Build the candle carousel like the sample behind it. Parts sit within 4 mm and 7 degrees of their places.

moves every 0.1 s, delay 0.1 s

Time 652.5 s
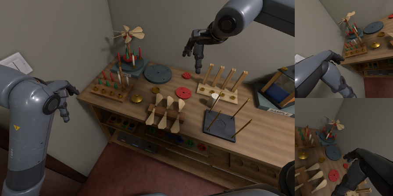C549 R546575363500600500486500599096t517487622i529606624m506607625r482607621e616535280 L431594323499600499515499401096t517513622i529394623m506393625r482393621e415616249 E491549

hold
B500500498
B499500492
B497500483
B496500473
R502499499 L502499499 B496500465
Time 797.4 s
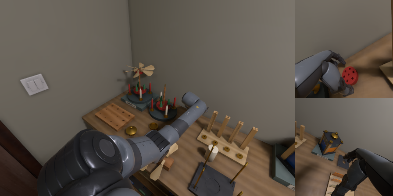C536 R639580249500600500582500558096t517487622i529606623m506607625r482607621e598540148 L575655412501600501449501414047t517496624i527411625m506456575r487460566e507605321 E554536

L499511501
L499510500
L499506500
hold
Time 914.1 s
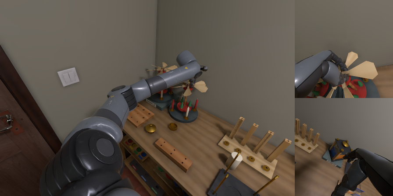C536 R639580249500600500582500558096t517487622i529606623m506607625r482607621e598541148 L568602424516599501459507409000t517463623i524443624m506455563r486457556e478574348 E554536

hold
L500501500499501500500
L500502500
L501503500499500501500
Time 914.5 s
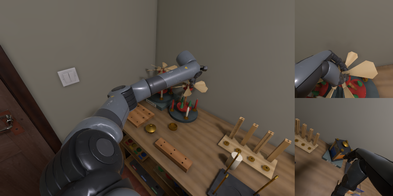C536 R639580249500600500582500558096t517487622i529606623m506607625r482607621e598541148 L568603424516599500459506409000t517463623i524443624m506455563r486457556e478574349 E554536

L501503500500498501500
hold
L500501500500498500500
L500501500500498500500
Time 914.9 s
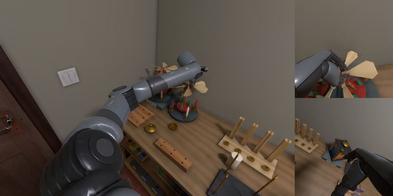C536 R639580249500600500582500558096t517487622i529606623m506607625r482607621e598541148 L568603424515599500461506408000t517463623i524443624m506455563r486457556e479574348 E554536

hold
L500500500500499500500
hold
hold
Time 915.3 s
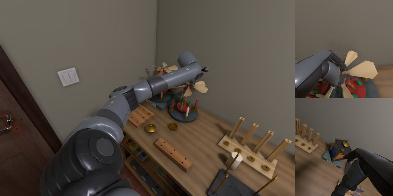C536 R639580249500600500582500558096t517487622i529606623m506607625r482607621e598541148 L568604424515599500462506407000t517463623i524443624m506455563r486457556e479574348 E554536

hold
Lt502492498i499507498
Lt501497499i500502499
L499500500t500501500i500499500
Li500499500
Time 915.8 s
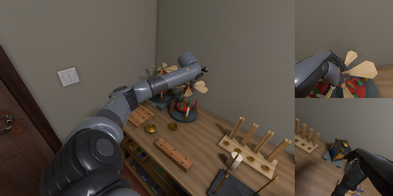C536 R639580249500600500582500558096t517487622i529606623m506607625r482607621e598541148 L568604424515599500462506407000t517464623i524442624m506455563r486457556e479574348 E554536

L499499499t500502500i500498500
hold
L499498500
L500497500t500502500m500500501r500501501
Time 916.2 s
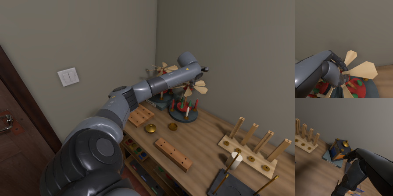C536 R639580249500600500582500558096t517487622i529606623m506607625r482607621e598541148 L568604424515599500462506407002t516466623i525440624m506455563r486457556e479574348 E554536

L500493500t500503500m500501505r500501505
L500491500i500499500m500500506r500503506
L500489500i500499501m500500506r500502507
L500489500i500498501m500500506r500501505
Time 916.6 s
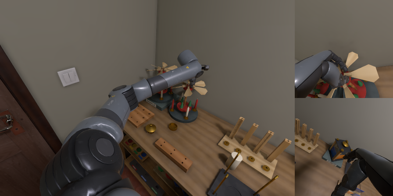C536 R639580249500600500582500558096t517487622i529606623m506607625r482607621e598541148 L568600424515599500462506408004t516468623i525440624m506456568r487459562e479573349 E554536

L500490501m500501505r500500504
L499494502m500501504
L499497502
Lm500500501
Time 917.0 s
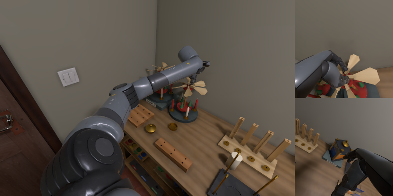C536 R639580249500600500582500558096t517487622i529606623m506607625r482607621e598541148 L568597425515599500462506407005t516469623i525438625m506456574r487460566e480572349 E554536

hold
hold
L499501500500499502500t500496500i499505500
L498502500499498504500
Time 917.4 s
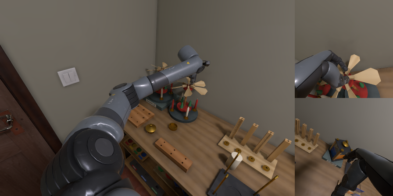C536 R639580249500600500582500558096t517487622i529606623m506607625r482607621e598541148 L568597425514599500463505407004t516468623i525439625m506456575r487460566e481571349 E554536

L499502500499498504500i499506500
L500502501499498504500t500497501i499506500
L499502501500498503500t500497501i499506500
L499502500500498502500t500496500i499506499
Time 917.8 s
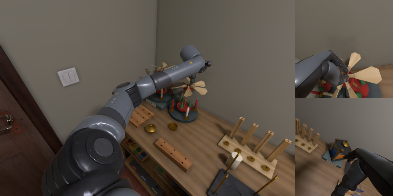C536 R639580249500600500582500558096t517487622i529606623m506607625r482607621e598541148 L567598425508600499466502406000t516464624i524446626m506456575r487460566e483571349 E554536

L499503500t501494499
L500503500i500505499
L500503500t501493497i499507497m500500498r500500498
L500503500t501495498m500500497r500500497
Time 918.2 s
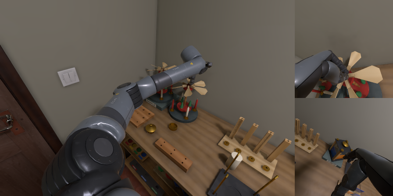C536 R639580249500600500582500558096t517487622i529606623m506607625r482607621e598541148 L567599425507600499467502406000t517461624i524450625m506456574r487460566e484571349 E554536

L500503500t501496499i500503499m500500497
L500503500i500499500m500500497r500500497
L500503500i500499500m500500499r500500499
L500503500t501496499
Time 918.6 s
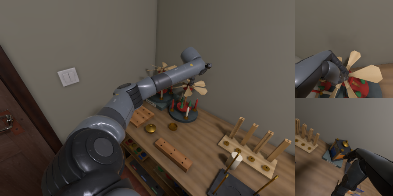C536 R639580249500600500582500558096t517487622i529606623m506607625r482607621e598541148 L567601425507600499467502406000t516462624i524451624m506456571r487459563e484571349 E554536

L500502500i500499500m500500501r500500502
L500502500m500500502
Lr500500502e498497501
hold
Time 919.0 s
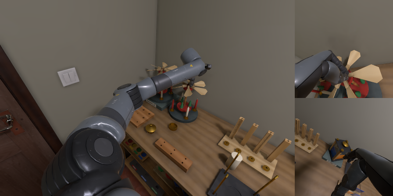C536 R639580249500600500582500558096t517487622i529606623m506607625r482607621e598541148 L567602425507600499467502406000t516462624i524452624m506456572r487460564e483571349 E554536

L499498500m500500501
L500496500t500497499
L500493500
L500490499
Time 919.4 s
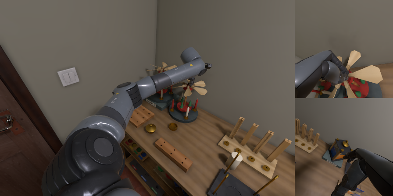C536 R639580249500600500582500558096t517487622i529606623m506607625r482607621e598541148 L567600425507600499467502406000t515462624i524452624m506456573r487460565e483570349 E554536

L500489499
L500491500
L499495500
hold
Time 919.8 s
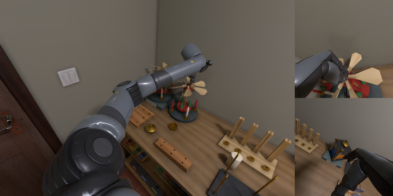C536 R639580249500600500582500558096t517487622i529606623m506607625r482607621e598541148 L567596425507600499467502406000t515462624i524452624m506456573r487460565e483569349 E554536

L500500500
hold
hold
hold
hold
hold
hold
hold
Li500498500
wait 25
L492497495500501500500t500499499i500496501
L482494490500502500500t500510501i501485503
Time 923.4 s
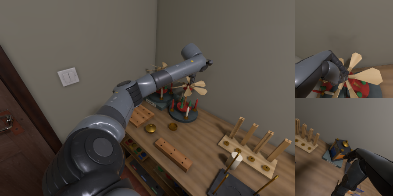C536 R639580249500600500582500558096t517487622i529606623m506607625r482607621e598541148 L567596425507600499466502406000t515462624i524452624m506456573r487460565e482569349 E554536

L470492485500506500500t500525501i502471503m500500501r500500501
L461490480500510501500t501530500i503467502m500500502r500500502
L456488477500514502500i503474498
L455488476500517502500t501511498
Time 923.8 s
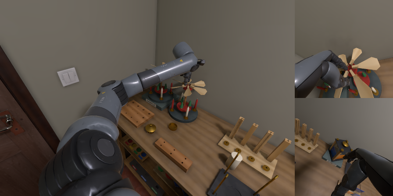C536 R639580249500600500582500558096t517487622i529606623m506607625r482607621e598541148 L553593418507600499456502410030t516486625i526424628m506456575r487460566e461567348 E554536

L457489476500517501500i501495498e443473485
L458490476500516501500t500501500e448470482
Re500500500 L461491476500516502500e458487481
L462492477500516502500t501499501i500501500e468508482
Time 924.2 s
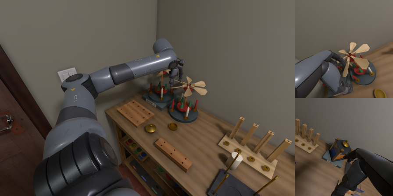C536 R639580249500600500582500558096t517487622i529606623m506607625r482607621e598541148 L534588408504600499436502423041t516493623i527415625m506456575r487460567e439558341 E554536

L460493478500517501500e471522481
L455495478500517501500
L452498477500517502500
L452500476500517502500
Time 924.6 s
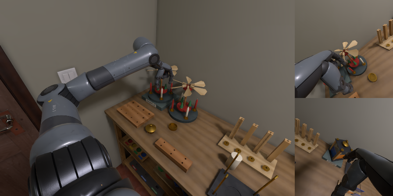C536 R639580249500600500582500558096t517487622i529606623m506607625r482607621e598541148 L516585398503600500419502442039t517492624i527416625m506456575r487460567e426570332 E554536

L454505476500517502500
L456509478500514502500
L463511481500510502500
L473510486499506501500
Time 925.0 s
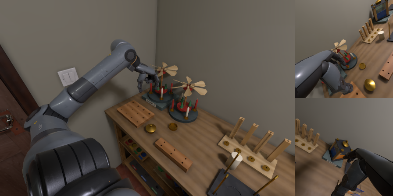C536 R639580249500600500582500558096t517487622i529606623m506607625r482607621e598541148 L497588388501600501408501461039t517492624i527416625m506456575r487460567e419582321 E554536

L483507492
L493504497
hold
hold
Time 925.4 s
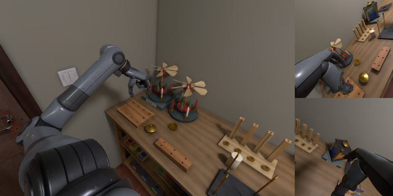C536 R639580249500600500582500558096t517487622i529606623m506607625r482607621e598541148 L491590384500600500406500465039t517492624i527416625m506456575r487460567e418584318 E554536

hold
L499500500
hold
hold
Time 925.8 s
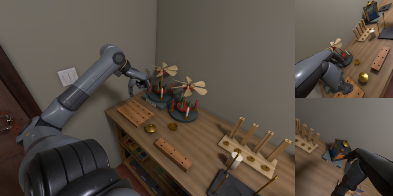C536 R639580249500600500582500558096t517487622i529606623m506607625r482607621e598541148 L491590384500600500406500465039t517492624i527416625m506456575r487460567e418584318 E554536

hold
hold
hold
hold
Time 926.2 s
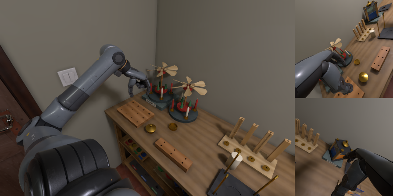C536 R639580249500600500582500558096t517487622i529606623m506607625r482607621e598541148 L491590384500600500406500465039t517492624i527416625m506456575r487460567e418584318 E554536

hold
hold
hold
hold
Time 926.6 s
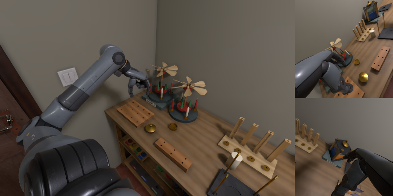C536 R639580249500600500582500558096t517487622i529606623m506607625r482607621e598541148 L491590384500600500406500465039t517492624i527416625m506456575r487460567e418584318 E554536

done
